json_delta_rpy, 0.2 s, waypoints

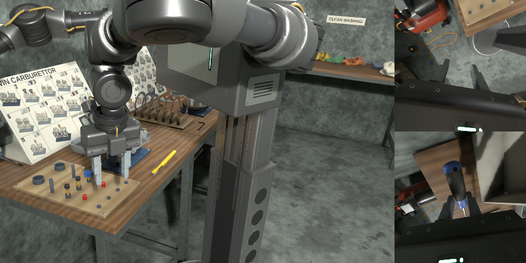R 574 -436 917, -16 -11 -98, -88 -43 19, 30. L 409 89 1046, -1 -9 -100, -99 11 0, 50. Base. Camera 667 672 1428, -59 -70 -40, -78 62 6

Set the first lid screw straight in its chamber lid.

{"right": {"position": {"x": -32.8, "y": 39.1, "z": 20.0}, "rotation": {"roll": 4.8, "pitch": -0.1, "yaw": -5.0}, "grip": 0.00}, "left": {"position": {"x": 6.8, "y": -36.2, "z": 0.0}, "rotation": {"roll": 4.6, "pitch": -0.7, "yaw": -1.5}}, "base": {"forward": 0.2, "left": 0.0, "turn_left": 0.0}}
